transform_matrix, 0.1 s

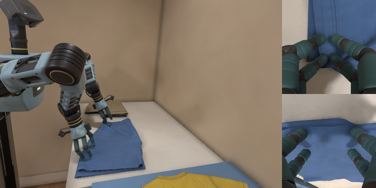R 340 -182 24, 35 -8 -93, 22 98 0, 60, tips 18 -38 131, 19 38 131, -19 38 131, -19 -38 131. L 461 98 54, 42 -1 -91, -1 -100 0, 5, tips 19 10 131, 19 -12 131, -19 -10 131, -19 9 131. Base. Camera 345 -907 492, 30 92 -26, 96 -29 7
right matrix: -0.911 0.215 0.351 0.340 0.200 0.977 -0.079 -0.182 -0.360 -0.002 -0.933 0.024; gripper: 0.060; thumb: 0.018 -0.038 0.131; index: 0.019 0.038 0.131; middle: -0.019 0.038 0.131; ring: -0.019 -0.038 0.131
left matrix: 0.907 -0.007 0.422 0.461 -0.005 -1.000 -0.006 0.098 0.422 0.003 -0.907 0.054; gripper: 0.005; thumb: 0.019 0.010 0.131; index: 0.019 -0.012 0.131; middle: -0.019 -0.010 0.131; ring: -0.019 0.009 0.131
base: 0.000 0.000 0.000

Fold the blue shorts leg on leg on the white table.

right matrix: -0.915 0.216 0.342 0.338 0.201 0.976 -0.078 -0.184 -0.351 -0.003 -0.937 0.023; thumb: 0.018 -0.039 0.131; index: 0.019 0.037 0.131; middle: -0.019 0.039 0.131; ring: -0.019 -0.039 0.131
left matrix: 0.906 -0.009 0.423 0.459 -0.007 -1.000 -0.008 0.095 0.423 0.004 -0.906 0.049; gripper: 0.001; thumb: 0.019 0.008 0.131; index: 0.019 -0.010 0.131; middle: -0.019 -0.008 0.130; ring: -0.019 0.007 0.130
